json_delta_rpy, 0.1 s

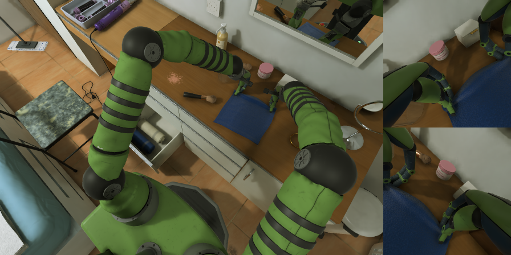R 767 8 722, -10 -3 -99, 93 34 -11, 17, tips 15 23 147, 23 54 144, 6 56 143. L 737 182 722, -11 0 -99, -99 0 11, 16, tips 14 -24 146, 23 -56 144, 6 -54 144. Camera 168 -55 1536, 30 31 -90, 67 -75 -4

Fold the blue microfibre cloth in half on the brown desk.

{"right": {"position": {"x": -0.8, "y": -0.3, "z": -0.4}, "grip": 0.07, "index": {"index_x": 0.1, "index_y": -1.4, "index_z": 0.0}, "middle": {"middle_x": 0.0, "middle_y": -1.7, "middle_z": 0.0}}, "left": {"position": {"x": -0.9, "y": 0.0, "z": -0.5}, "grip": 0.06, "thumb": {"thumb_x": 0.1, "thumb_y": -0.9, "thumb_z": 0.0}, "index": {"index_x": 0.0, "index_y": 1.4, "index_z": 0.0}, "middle": {"middle_x": 0.0, "middle_y": 1.4, "middle_z": 0.0}}}
